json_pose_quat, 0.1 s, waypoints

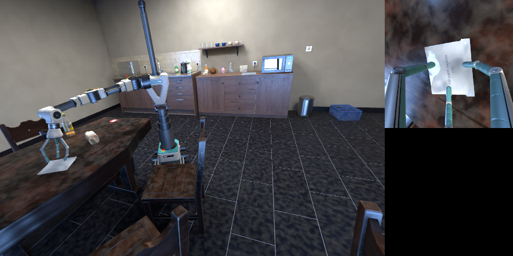R 726 -646 805, 24 -15 -96, -80 53 -28, 83, tips 0 -48 199, 41 24 199, -41 24 199. Base. Camera 1770 208 1375, -91 4 -41, 9 99 -9
{"arm": {"position": [0.726, -0.646, 0.805], "rotation": [0.069, -0.469, 0.872, -0.125], "gripper": 0.083, "thumb": [0.000, -0.048, 0.199], "index": [0.041, 0.024, 0.199], "middle": [-0.041, 0.024, 0.199]}, "base": [0.000, 0.000, 0.000]}

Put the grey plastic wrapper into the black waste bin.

{"arm": {"position": [0.725, -0.647, 0.801], "rotation": [0.070, -0.467, 0.873, -0.127], "index": [0.042, 0.024, 0.199], "middle": [-0.042, 0.024, 0.199]}}
